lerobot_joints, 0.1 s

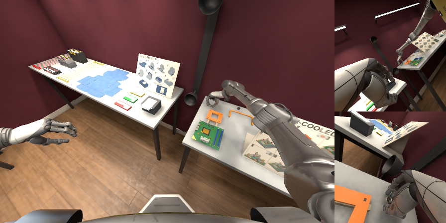R joints 56 40 -47 44 93 -53 -46, 796 -364 822, 0 0 -100, 71 70 0, 22, tips 15 30 134, 25 69 136, 7 69 135, -11 44 71. L joints -33 64 39 126 129 -60 -52, 379 415 1038, 24 -45 -86, -49 71 -51, 29, tips 15 -28 134, 26 -73 135, 7 -74 135, -11 -44 71. Torso joints 761. Base. Camera 134 0 1459, 68 -1 -73, -1 -100 0
{"right_j1.pos": 55.6, "right_j2.pos": 40.3, "right_j3.pos": -47.2, "right_j4.pos": 44.2, "right_j5.pos": 92.7, "right_j6.pos": -53.1, "right_j7.pos": -46.2, "right_grip.pos": 22, "right_thumb_x.pos": 15.3, "right_thumb_y.pos": 30.5, "right_thumb_z.pos": 134.1, "right_index_x.pos": 25.2, "right_index_y.pos": 69.2, "right_index_z.pos": 135.5, "right_middle_x.pos": 6.8, "right_middle_y.pos": 69.2, "right_middle_z.pos": 135.4, "right_ring_x.pos": -10.9, "right_ring_y.pos": 43.5, "right_ring_z.pos": 71.0, "left_j1.pos": -32.6, "left_j2.pos": 63.8, "left_j3.pos": 38.5, "left_j4.pos": 126.5, "left_j5.pos": 128.8, "left_j6.pos": -60.0, "left_j7.pos": -52.0, "left_grip.pos": 28, "left_thumb_x.pos": 14.9, "left_thumb_y.pos": -28.2, "left_thumb_z.pos": 134.0, "left_index_x.pos": 26.0, "left_index_y.pos": -73.0, "left_index_z.pos": 135.3, "left_middle_x.pos": 6.8, "left_middle_y.pos": -73.8, "left_middle_z.pos": 135.4, "left_ring_x.pos": -11.0, "left_ring_y.pos": -43.7, "left_ring_z.pos": 71.1, "t1.pos": 760.7, "forward.pos": 0.0, "left.pos": 0.0, "turn_left.pos": 0.0}

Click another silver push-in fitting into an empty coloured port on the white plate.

{"right_j1.pos": 55.8, "right_j2.pos": 39.9, "right_j3.pos": -47.1, "right_j4.pos": 43.1, "right_j5.pos": 92.8, "right_j6.pos": -53.0, "right_j7.pos": -46.9, "right_grip.pos": 14, "right_thumb_x.pos": 16.3, "right_thumb_y.pos": 34.5, "right_thumb_z.pos": 134.0, "right_index_x.pos": 25.2, "right_index_y.pos": 64.2, "right_index_z.pos": 135.5, "right_middle_x.pos": 6.8, "right_middle_y.pos": 64.2, "right_middle_z.pos": 135.4, "right_ring_x.pos": -11.0, "right_ring_y.pos": 44.2, "right_ring_z.pos": 70.5, "left_j1.pos": -32.6, "left_j2.pos": 63.8, "left_j3.pos": 38.5, "left_j4.pos": 126.4, "left_j5.pos": 128.8, "left_j6.pos": -60.1, "left_j7.pos": -52.0, "left_grip.pos": 28, "left_thumb_x.pos": 14.9, "left_thumb_y.pos": -27.8, "left_thumb_z.pos": 134.1, "left_index_x.pos": 26.0, "left_index_y.pos": -73.4, "left_index_z.pos": 135.5, "left_middle_x.pos": 6.8, "left_middle_y.pos": -73.9, "left_middle_z.pos": 135.7, "left_ring_x.pos": -11.0, "left_ring_y.pos": -43.9, "left_ring_z.pos": 70.9, "t1.pos": 760.7, "forward.pos": 0.0, "left.pos": 0.3, "turn_left.pos": 0.0}
